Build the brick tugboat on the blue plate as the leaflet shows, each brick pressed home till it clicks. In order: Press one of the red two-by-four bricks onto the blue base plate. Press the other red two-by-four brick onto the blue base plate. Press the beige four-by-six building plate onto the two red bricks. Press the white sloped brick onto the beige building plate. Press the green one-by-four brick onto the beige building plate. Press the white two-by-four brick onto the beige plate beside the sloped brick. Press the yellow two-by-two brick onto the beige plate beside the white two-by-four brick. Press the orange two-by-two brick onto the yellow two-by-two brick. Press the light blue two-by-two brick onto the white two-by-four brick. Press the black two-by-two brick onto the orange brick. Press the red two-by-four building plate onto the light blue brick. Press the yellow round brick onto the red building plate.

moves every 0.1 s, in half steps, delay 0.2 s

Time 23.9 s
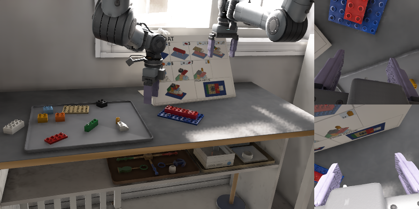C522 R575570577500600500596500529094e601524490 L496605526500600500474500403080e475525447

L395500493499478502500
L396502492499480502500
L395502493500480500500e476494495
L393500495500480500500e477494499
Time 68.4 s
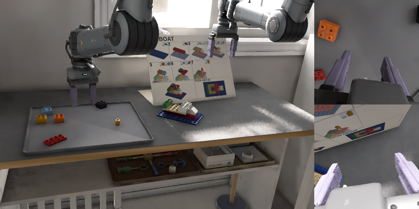C522 R575570577500600500596500529094e601524490 L437604501500600500589500546054e487527430

L398506477502520501500
L405512478502516501500
L426518481500510500500
L450522488
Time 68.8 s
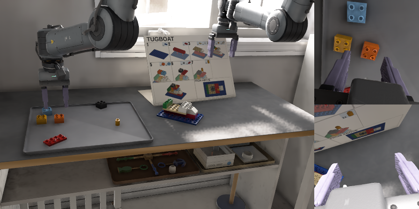C522 R575570577500600500596500529094e601524490 L418605496500600500594500534054e477526434

L474520496
L491514498
L500508500
hold
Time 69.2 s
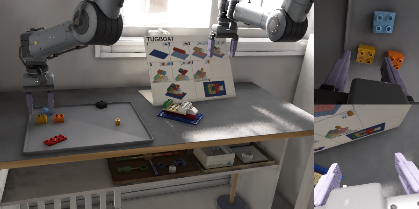C522 R575570577500600500596500529094e601524490 L408610494500600500595500531054e467524436

hold
hold
L498510499500502500490
L500522497
L498526496500502500500
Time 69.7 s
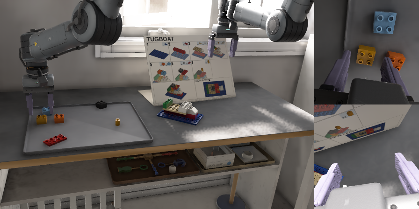C522 R575570577500600500596500529094e601524491 L408610494500600500595500531054e467524436

L497524497
L498516499
hold
hold
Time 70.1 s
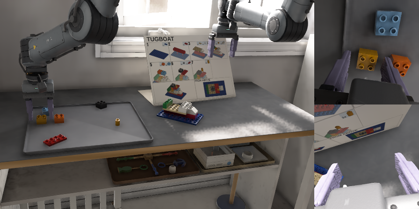C522 R575570577500600500596500529094e601524491 L408616493500600500595500530054e465523437

hold
L500500500500500500460
L500500500500500500460
L500500500500500500469
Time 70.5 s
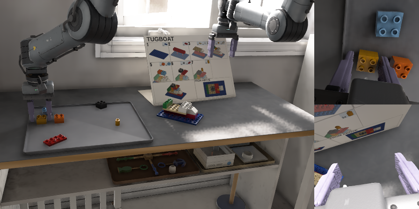C522 R575570577500600500596500529094e601524491 L408616493500600500595500530044e465523437

hold
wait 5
L502480501
L509460502
L537450509500498500500
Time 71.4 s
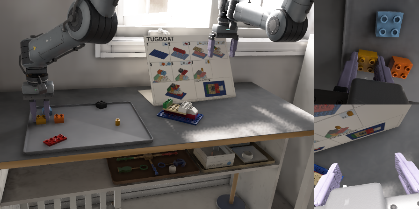C522 R575570577500600500596500529094e601524491 L408616493500600500595500530030e465523436

L566448518500494500500
L590464525498486499500
L601480527498478499500
L605490528500476500500
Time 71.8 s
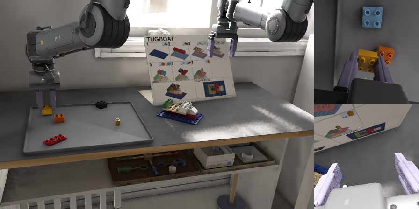C522 R575570577500600500596500529094e601524491 L415606495500600501595500532030e474525434

L605494528500476500500
L607494529500476500500
L606494531500478500500
L604494530500478500500
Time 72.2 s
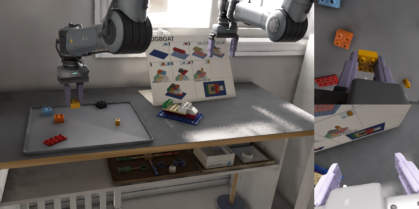C522 R575570577500600500596500529094e601524491 L441602502500600500587500550030e488527428

L603492528501476498500
L604492527501476498500
L605494528500476500500
L604494530500476500500
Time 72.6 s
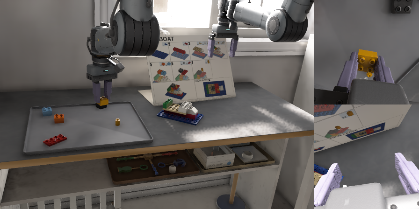C522 R575570577500600500596500529094e601524491 L464601509500600500576500564030e491526424

L604494530501478498500
L604494530501478498500
L604492530500476500500
L604492530498476499500
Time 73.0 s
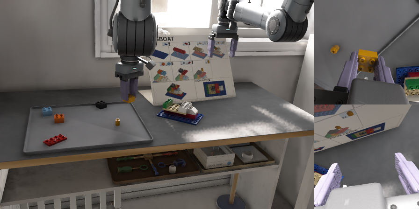C522 R575570577500600500596500529094e601524491 L487599515500600500564500577030e490527427

L604494530498476499500
L605496528500478500500
L601498527501482498500
L581508523501488498500
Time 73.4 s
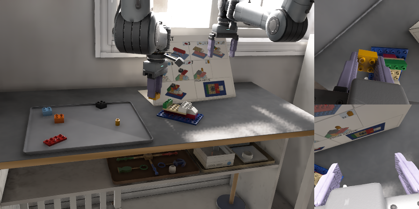C522 R575570577500600500596500529094e601524490 L510598522500600500548501588030e493527437

L559518517500494500500
L532518509500498500500
L510512504
hold
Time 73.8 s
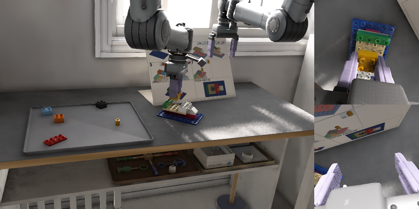C522 R575570577500600500596500529094e601524490 L526600526500600500541500591030e498526443

L498504499
hold
L500500500
L500502500
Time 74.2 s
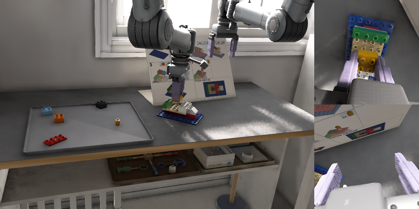C522 R575570577500600500596500529094e601524491 L527602526500600500541500591030e499526444

L500512500
L501522498500502500500
L504526498
L504526498
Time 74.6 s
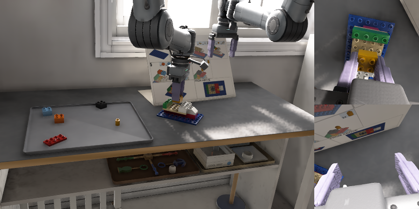C522 R575570577500600500596500529094e601524491 L527603526500600500541500591030e499526444

L501516498
L500508500
hold
L500502500
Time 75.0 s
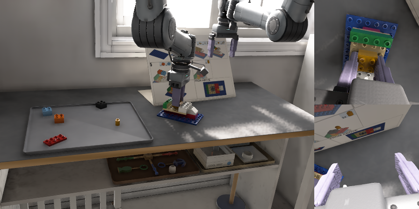C522 R575570577500600500596500529094e601524491 L528608526500600500542500591030e501526445

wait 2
L498508499
L498514499
L498520496
L497524495
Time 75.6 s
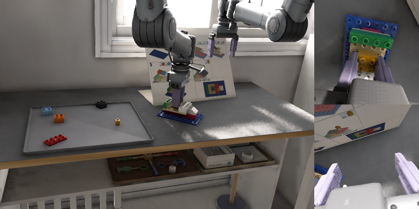C522 R575570577500600500596500529094e601524491 L528609526500600500542500591030e501525445

L497524495
hold
hold
L498512496
L498502499500500500510
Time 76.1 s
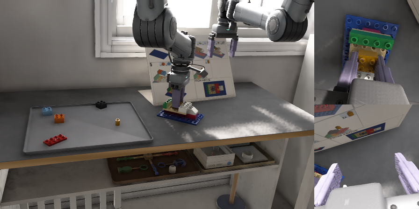C522 R575570577500600500596500529094e601524490 L528609526500600500542500591030e502525445

L498500499
hold
hold
hold
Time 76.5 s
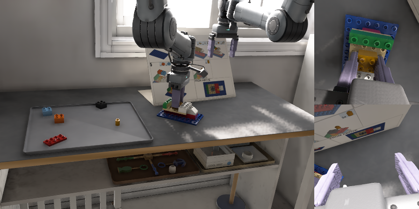C522 R575570577500600500596500529094e601524491 L527609526500600500542500591030e501526445

hold
L500496500
L497482500
L490466496
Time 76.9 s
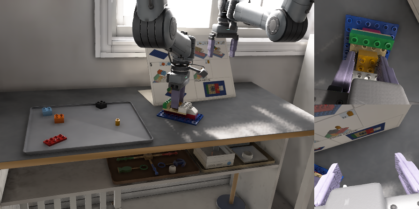C522 R575570577500600500596500529094e601524491 L527609526500600500542500591040e501526445

L462462488500504500500
L431466482500510500514
L408482475500516500500
L399496473500522500500
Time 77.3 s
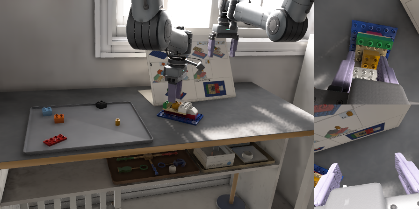C522 R575570577500600500596500529094e601524491 L519601524500600500545500589040e496527439

L397504472499526502500
L399506473499528502500
L397506472500526500500
L397506472500526500500
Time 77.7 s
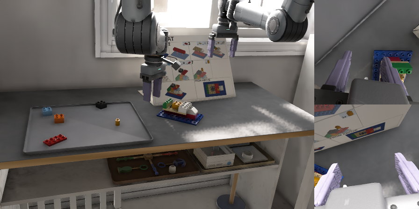C522 R575570577500600500596500529094e601524491 L497601518500600500561500579054e491527429

L397506472500526500500
L399506473500526500500
L399506473500526500500
L399506473499526502500e485500503
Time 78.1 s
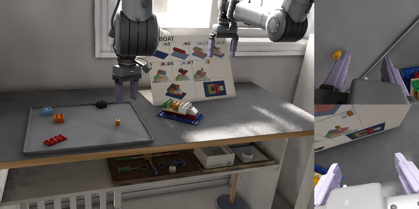C522 R575570577500600500596500529094e601524491 L477602512500600500574500567054e491526425

L398504475499526502500e481500507
L395504475502526501500e481502513
L399506473500526500500e477502517
L399506470500526500500e467500519
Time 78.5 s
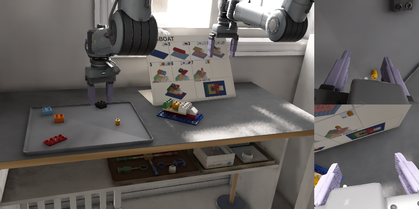C522 R575570577500600500596500529094e601524490 L451604505500600500587500549054e488527427

L397506472500524500500e459498520
L402512473500522500500e452496519
L422520480500514500500e453496515
L448524487499506502500e461494508
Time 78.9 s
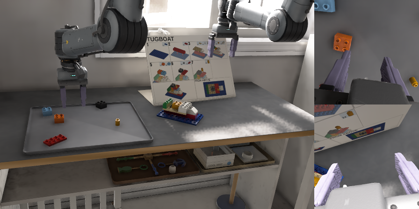C522 R575570577500600500596500529094e601524490 L429606499500600500595499531054e480526431

L474520493
L491514498
hold
hold
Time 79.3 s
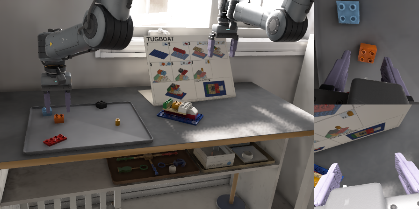C522 R575570577500600500596500529094e601524490 L422610497500600500596500528054e474525433

hold
L500512500500502500490
L500526500500504500500
L500530500
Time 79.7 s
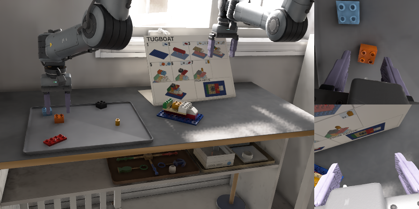C522 R575570577500600500596500529094e601524491 L422611497500600500596500528054e473525432

L500528500500502500500
L500518500
hold
hold
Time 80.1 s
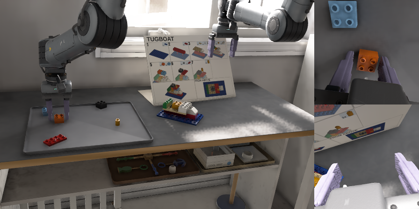C522 R575570577500600500596500529094e601524491 L422617497500600499596500526044e470525433

L501500498501500498460
L501500498500500500460
L500500500500500500460
hold
hold
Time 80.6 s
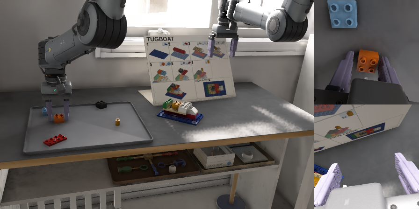C522 R575570577500600500596500529094e601524491 L422617497500600500596500526044e471525433

L500500500500500500465
hold
hold
hold
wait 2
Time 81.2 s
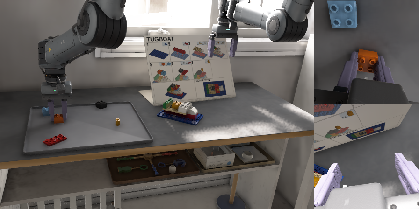C522 R575570577500600500596500529094e601524491 L422617497500600500596500526030e471525433

hold
L502482501
L509462502
L535448509500504500500
L563446515500508500500
L587462522500512500500
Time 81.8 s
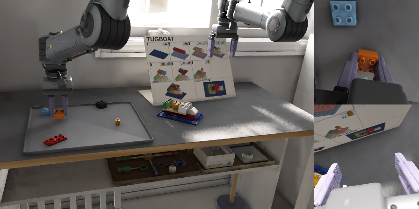C522 R575570577500600500596500529094e601524491 L425609498500600500597500525030e475526432

L598480527500518500500
L604488530500522500500
L604492527498522499500
L604494527498522499500
